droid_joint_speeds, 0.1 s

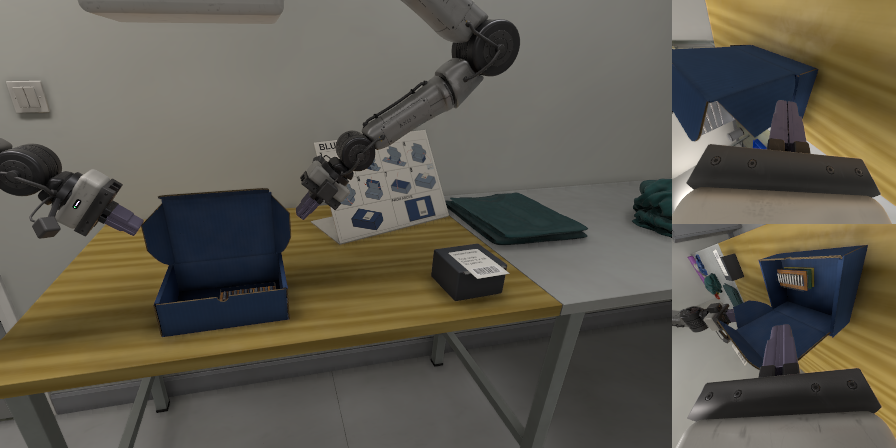R joints 19 61 -102 124 8 -12 -88, 100 -142 214, -1 77 -64, 1 -64 -77, 0. L joints -4 62 -90 121 -1 -17 -94, 7 173 178, -4 -67 -75, 4 74 -67, 0. Torso joints 648. Base. Camera 775 89 480, -90 19 -40, 21 98 -1

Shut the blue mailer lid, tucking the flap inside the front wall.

[-0.62, 0.26, 0.32, -0.06, -0.43, -0.05, 0.03, 0.96, 0.01, 0.00, -0.01, 0.00, 0.01, 0.00, 0.00, 0.95, 0.000, 0.000, 0.000, 0.00]
